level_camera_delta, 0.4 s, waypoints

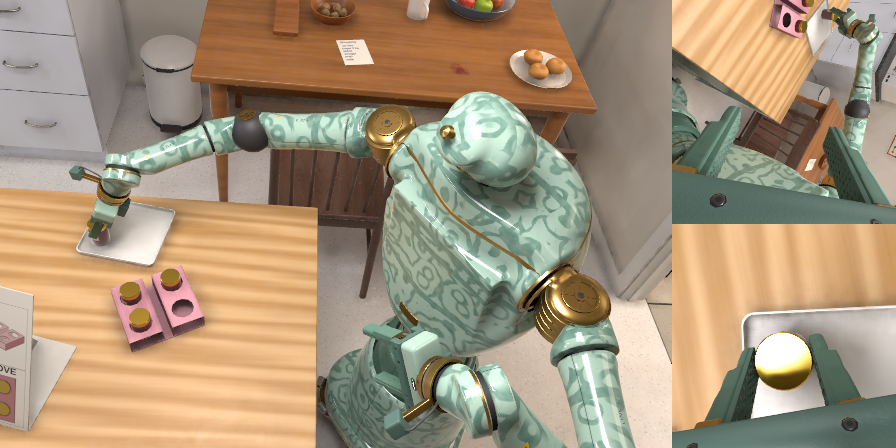R -440 1159 918, -42 91 -2, -2 1 100, 43. L 153 801 427, -48 64 60, -32 -76 56, 70. Base. Camera 1225, 9 76 64, 99 -11 0

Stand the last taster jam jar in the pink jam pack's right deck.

R509436492500498500490 L501500500 B500500500
